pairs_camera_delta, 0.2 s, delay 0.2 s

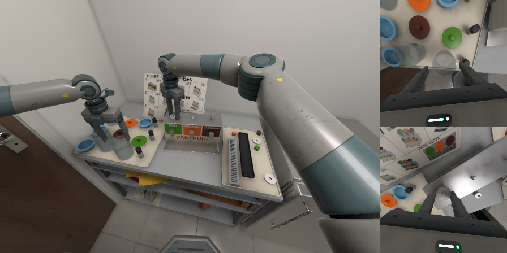R -86 -61 685, -1 74 68, 70 48 -52, 46. L -352 56 606, 0 74 67, 100 0 1, 100. Base. Head 2 42. Camera 582, 0 -74 -67

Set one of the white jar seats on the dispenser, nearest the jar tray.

R: position x=+0 y=+1 z=+0 rotation rx=+0.0 ry=+0.0 rz=+0.1 grip=+14 | L: position x=+0 y=+0 z=+0 rotation rx=+0.0 ry=+0.0 rz=+0.0 | base forward=+0 left=+0 turn_left=+0.0
